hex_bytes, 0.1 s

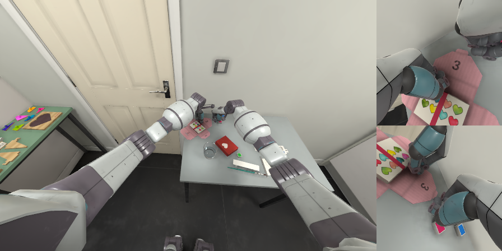R 235 725 697, 16 98 9, -61 3 79, 0, tips 47 78 127, 30 53 79, 7 50 80. L 82 736 666, 1 93 -37, 1 -37 -93, 0, tips 46 -80 125, 29 -57 78, 8 -50 80. Base. Camera 1539, 0 75 66, 100 0 0

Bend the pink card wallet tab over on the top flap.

82E7BA82F81B7DF87FFFF800800800800800800800800800800800800800800800FFF800800800800800800800800800800800800
